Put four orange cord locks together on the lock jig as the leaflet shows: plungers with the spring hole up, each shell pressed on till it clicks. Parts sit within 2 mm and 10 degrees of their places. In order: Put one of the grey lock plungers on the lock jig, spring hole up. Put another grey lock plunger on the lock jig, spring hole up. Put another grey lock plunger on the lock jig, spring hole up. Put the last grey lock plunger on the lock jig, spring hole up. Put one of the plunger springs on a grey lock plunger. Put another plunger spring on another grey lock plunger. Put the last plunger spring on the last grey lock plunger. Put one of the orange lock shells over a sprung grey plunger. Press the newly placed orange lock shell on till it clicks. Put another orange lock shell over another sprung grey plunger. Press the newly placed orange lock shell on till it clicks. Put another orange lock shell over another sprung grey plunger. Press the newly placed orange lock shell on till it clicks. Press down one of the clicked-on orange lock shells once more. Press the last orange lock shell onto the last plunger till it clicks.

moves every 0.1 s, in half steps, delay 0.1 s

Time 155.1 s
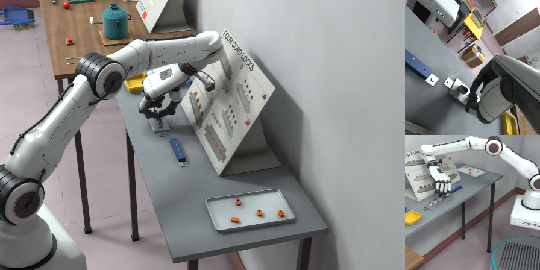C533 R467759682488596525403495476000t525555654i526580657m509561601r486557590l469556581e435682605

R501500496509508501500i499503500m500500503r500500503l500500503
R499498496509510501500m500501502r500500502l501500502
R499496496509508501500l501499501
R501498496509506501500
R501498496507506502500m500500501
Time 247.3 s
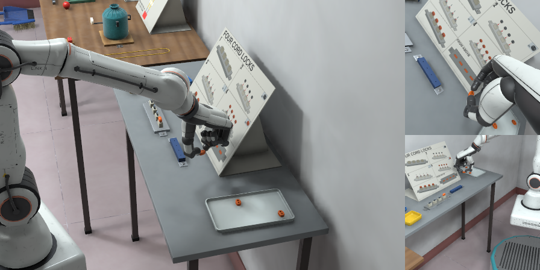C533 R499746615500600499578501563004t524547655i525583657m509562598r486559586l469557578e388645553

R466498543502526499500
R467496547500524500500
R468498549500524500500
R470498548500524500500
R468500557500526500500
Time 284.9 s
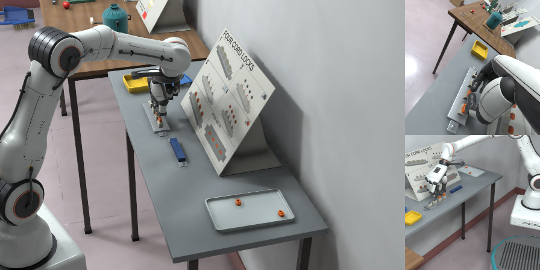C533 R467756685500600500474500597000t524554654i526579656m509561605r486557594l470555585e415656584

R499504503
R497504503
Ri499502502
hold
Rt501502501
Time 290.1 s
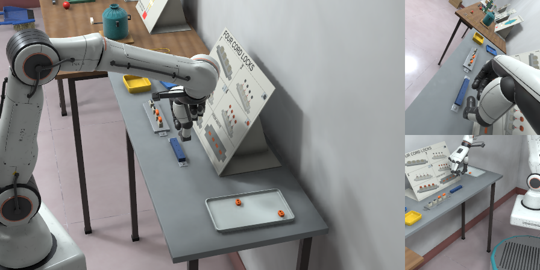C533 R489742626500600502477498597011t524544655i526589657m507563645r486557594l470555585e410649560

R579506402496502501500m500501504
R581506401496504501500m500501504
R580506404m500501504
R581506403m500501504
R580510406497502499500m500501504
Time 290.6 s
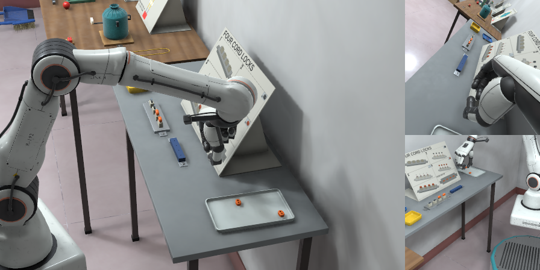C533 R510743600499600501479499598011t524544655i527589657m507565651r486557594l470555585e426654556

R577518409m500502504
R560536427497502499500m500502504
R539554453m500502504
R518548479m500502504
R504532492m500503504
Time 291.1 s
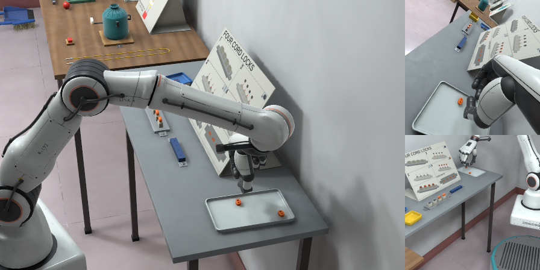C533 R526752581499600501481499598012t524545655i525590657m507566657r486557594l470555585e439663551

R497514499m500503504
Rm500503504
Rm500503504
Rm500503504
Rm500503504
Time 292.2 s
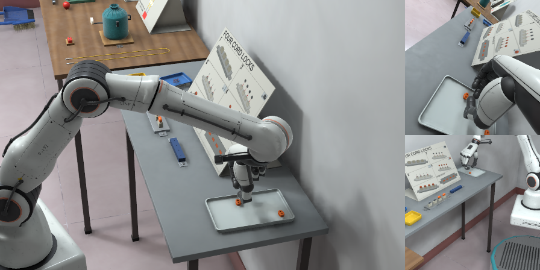C533 R524755579500600500482500598016t524544655i525590657m506573671r486557594l470555585e437661550

R482500489m500504504
R487504492m500504503
R494506496m500504503
Rm500504503
R497500499m500504503
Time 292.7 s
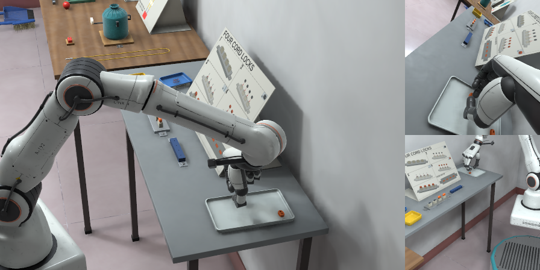C533 R522757577500600500482500598018t524544655i525590657m506578676r486557594l470555585e435660550

hold
hold
R498498501m500502501
hold
hold
hold
R498498501
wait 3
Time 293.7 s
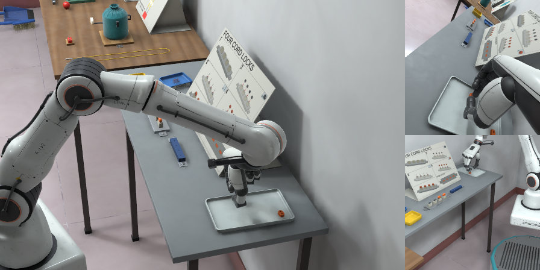C533 R522757577500600500482500598019t524544655i525590657m505579677r486557594l470555585e435660550

hold
R498500501
hold
R496502501
hold
R497500499
R499500498
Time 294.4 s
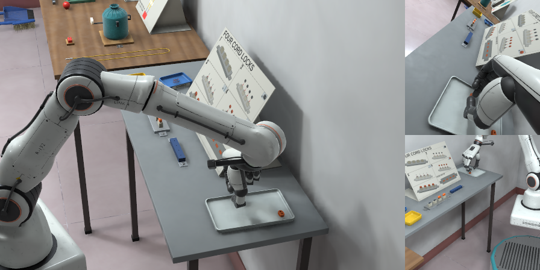C533 R521757578500600500482500598019t524544655i525590657m505579677r486557594l470555585e435660550

R497502499
R498502501
hold
R498502501m501503502
Rm501505502
R497498499m501507503
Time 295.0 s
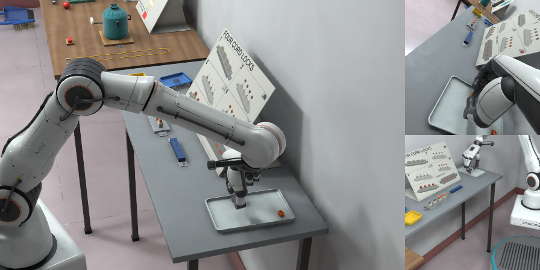C533 R521758578500600500482500598019t524544655i525590657m506579677r486557594l470555585e435660550

Rm501508504
Rm501509504
Rm500508503
Rm500507502
Rm499505501
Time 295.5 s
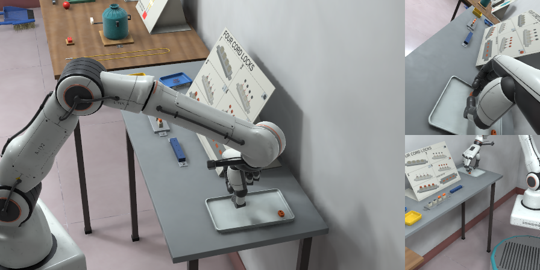C533 R521757578500600500482500598021t524544655i525591657m506583679r486557594l470555585e435660550

Rm500502501
Rm500499500
Rm501497500
R499500498m501496499
R498500494m501496499
R497500491m501497499
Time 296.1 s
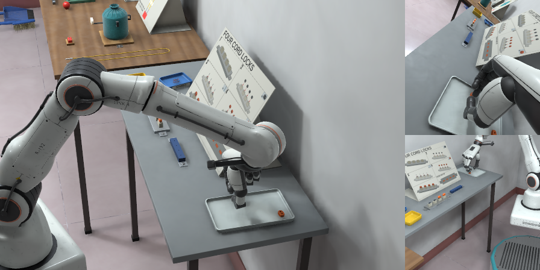C533 R521757577500600500482500598019t524544655i525589656m505580678r486557594l470555585e435660550

R496498489m501499499
R496498487m502501500
R496498489m501502500
R497498491m500501501
hold
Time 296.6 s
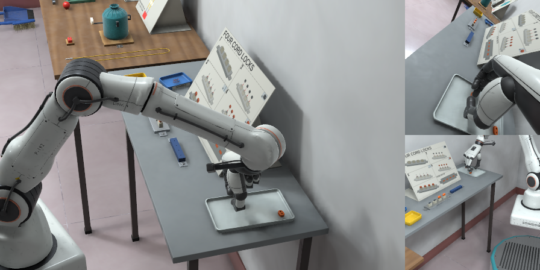C533 R521758574500600500482500598019t524544655i526589656m506580677r486557594l470555585e434660549

hold
R498492501m500501500
R498486501
R498482501
R497484499
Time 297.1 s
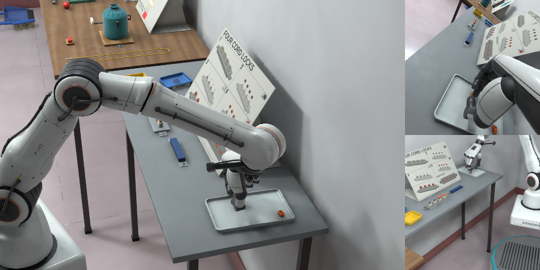C533 R521756574500600500482500598019t524544655i525589657m505581678r486557594l470555585e434659549

R497490499
hold
R498498501
hold
R500496500
R504488499
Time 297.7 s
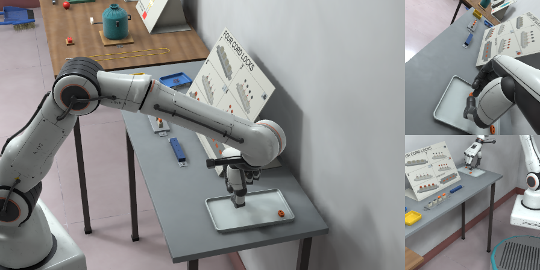C533 R521754574500600500482500598019t524545655i525589657m505581678r486557594l470555585e433659549

R514482497
R540482495501496496500
R569486492501490491500
R593494488499484485500
R603502487501482483500
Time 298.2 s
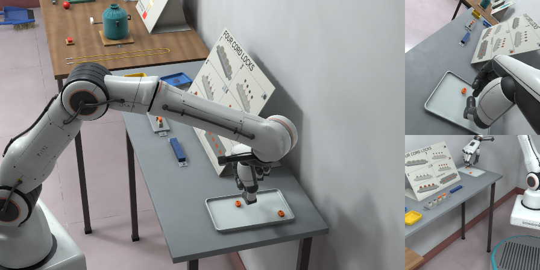C533 R532750573504600501477500597020t524544655i525589657m505581678r486557594l470555585e444666548

R593510488501484485500
R572516489502490487500
R542520492501494489500
R516518497500496494500
R502510499
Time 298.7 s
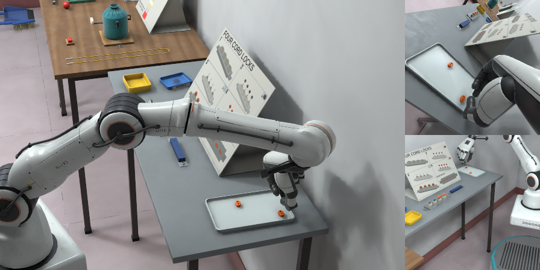C533 R552754570514599503467502594020t524544655i525589657m505581678r486557594l470555585e457680547

hold
hold
hold
R496498495499500504500
R492496490497500509500
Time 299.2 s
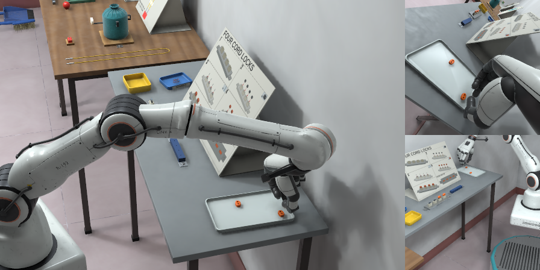C533 R552755570514599503466502594020t524544655i525589657m505581678r486557594l470555585e457681547

R490498482496500518500
R489500479497500522500
R492506484497500518500
R493508492
hold
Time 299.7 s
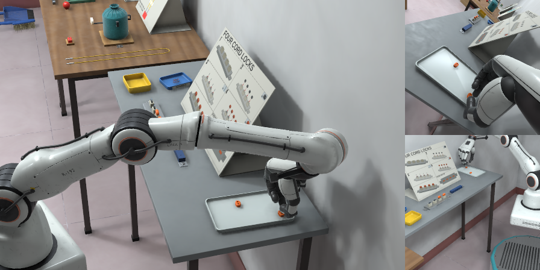C533 R550756566500600500466500594020t524544655i525589657m505581678r486557594l470555585e463690545

hold
R498498501
hold
hold
hold
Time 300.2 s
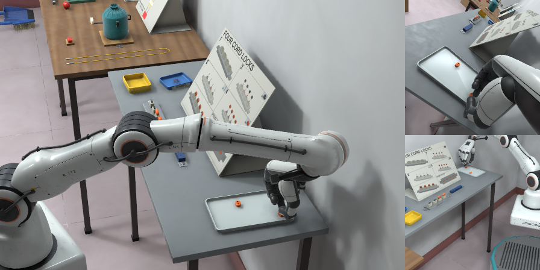C533 R549757565500600500466500594020t524544655i525589657m505581678r486557594l470555585e463690545

R496500501
hold
R498502501
hold
R497502499
hold
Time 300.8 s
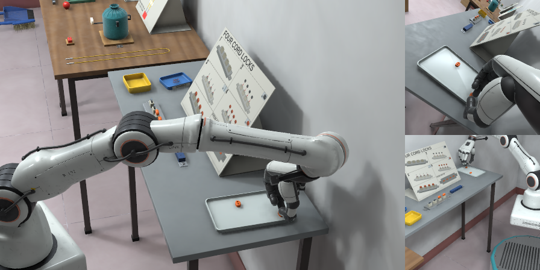C533 R549757565500600500466500594020t524544655i525589657m505581678r486557594l470555585e463690545

R498500501
R498502501
hold
R498498501m501501501
Rm502502502
Rm502502502
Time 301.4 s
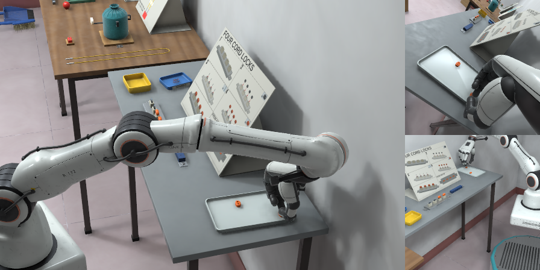C533 R549758565500600500466500594019t524544655i525589657m506580678r486557594l470555585e463690545

Rm502503502
Rm501503502
Rm500503501
Rm499502500
R496500499
Rm499502499
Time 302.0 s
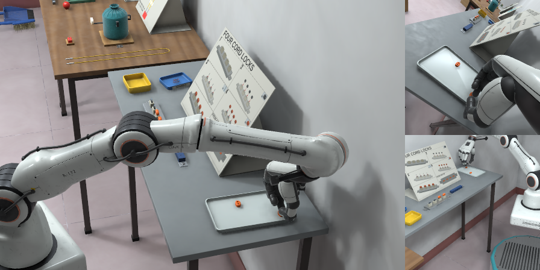C533 R549758565500600500466500594020t524544655i525589657m505581678r486557594l470555585e463690545

R496498499499498498500m500502500
R494498506m500501500
R489498512m501500501
R486498515
R486498515m501500501
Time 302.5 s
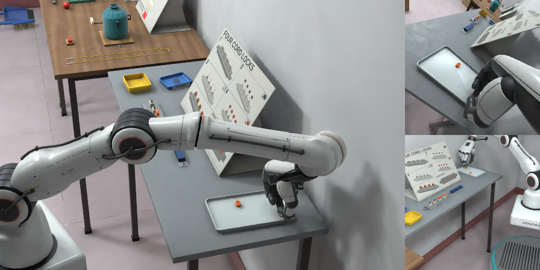C533 R548758567500600500465500594019t524545655i525589657m505581677r486557594l470555585e461687546

R486498515m502500501
R490498514m502500502
R494498508m502501502
Rm501501501
R496494499m500502500
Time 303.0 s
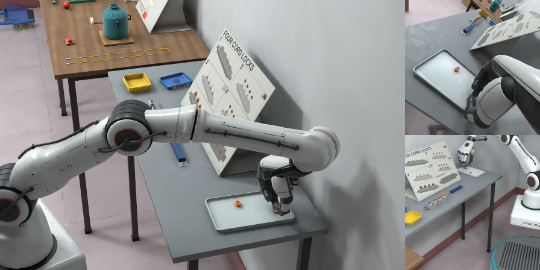C533 R546757570501600500465501594019t524544655i526588656m506580679r486557594l470555585e459684547

R497488499
R498482501m500501499
R498482501m500500499
R498488501
hold
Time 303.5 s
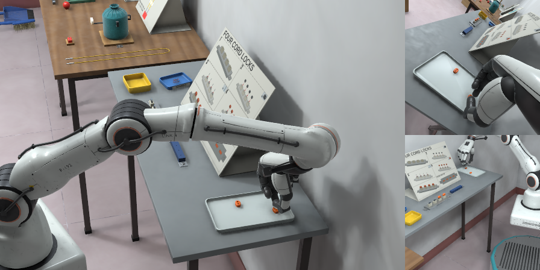C533 R546754570501600500465500594019t524545655i525589657m506581678r486557594l470555585e459684547

hold
hold
Rt498501500m502483480
Rt498500500m503477440
R504498505m502485437
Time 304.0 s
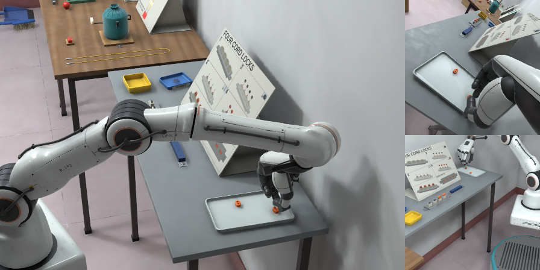C533 R546754570500600500465500594009t522545655i526588656m507561649r486557594l470555585e459684547

R513500513i500501500m500501458
R521510518m499504487
R526520521503500501500t501500500m499501495
R517524513t502500500
R505522503t502500500
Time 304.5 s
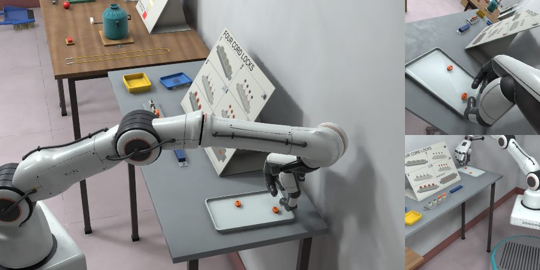C533 R551758574499600501465499594010t523544655i526589656m507562606r486557594l470555585e465693549

R497510499499502498500
hold
hold
hold
R495498497
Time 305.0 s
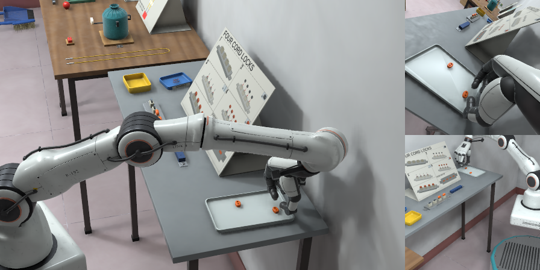C533 R551760574500600500466500594010t524544655i526589656m507562606r486557594l470555585e464692549

R491502497500498500500
R487508494
R487514494499498498500i499500500m501500500
R492514494
R496508499
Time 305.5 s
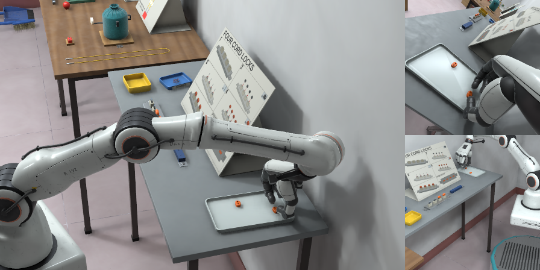C533 R549763573500600500464500593010t524544655i525589656m508562606r486557594l470555585e463689548

R498506501
R498506501
hold
hold
hold
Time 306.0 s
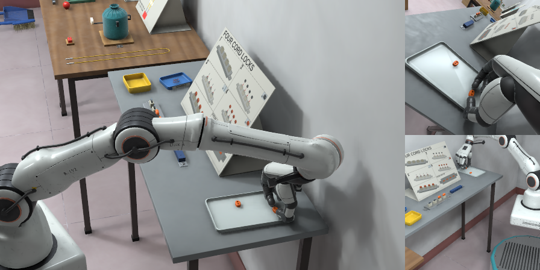C533 R549764573500600500464500593010t524544655i525589656m508562606r486557594l470555585e463690548

Rt500505500i500495500
hold
Ri500495500
Rt500503500i500495500
Ri500495500
Rt500499499i500498499r499500499
Rt501500498m500500497r499500496l500500497
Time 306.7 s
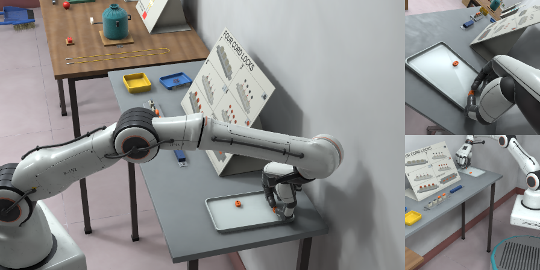C533 R549764573500600500464500593003t524548656i525584658m509561605r486557594l470555585e463689548

Rt501503498i501496498m500500495l501500496
Rr500500496
Rm500500496r500501496l501501497
Rt500503499i500497499m500501497
Rm500501497r500501497l500501498
